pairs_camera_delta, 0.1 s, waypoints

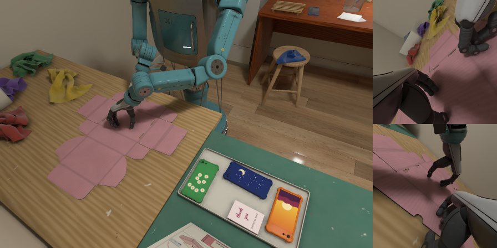R -215 -107 1003, 1 71 70, -57 58 -58, 25, tips 17 19 106, 16 74 108, 6 44 74. L -255 2 882, -1 81 58, 99 11 -13, 48, tips 13 -16 124, 21 -79 126, 4 -79 125. Base. Camera 664, -6 -66 -75

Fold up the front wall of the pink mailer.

R: position x=+0 y=+1 z=+1 rotation rx=-0.4 ry=-0.1 rz=+0.1 grip=-1 thumb thumb_x=+1 thumb_y=+1 thumb_z=-1 index index_x=-1 index_y=+0 index_z=+0 middle middle_x=+0 middle_y=+1 middle_z=+0 | L: position x=+1 y=+1 z=+2 rotation rx=+0.2 ry=+0.2 rz=-0.1 grip=+1 thumb thumb_x=+2 thumb_y=+1 thumb_z=+0 index index_x=+0 index_y=+0 index_z=+0 middle middle_x=+0 middle_y=+0 middle_z=+0 | base forward=+0 left=+0 turn_left=+0.0
